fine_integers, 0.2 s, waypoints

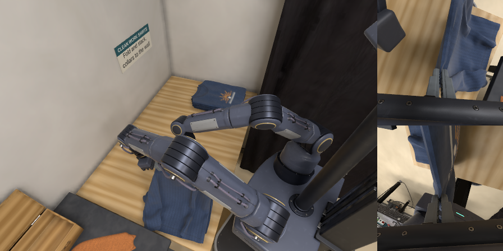R 346 167 218, -54 18 -82, 37 -82 -43, 4. L 499 251 219, -28 -21 -94, -57 82 -1, 3. Base. Camera 83 491 980, 46 -49 -74, -76 -65 -5
34592,16746,21808,-26264,-7036,7131,427,49921,25119,21948,8404,-26754,1657,324,0,0,0

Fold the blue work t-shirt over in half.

35678,14501,18957,-26868,-6983,7210,70,51181,22689,19144,8100,-26693,1840,0,3,-2,-6
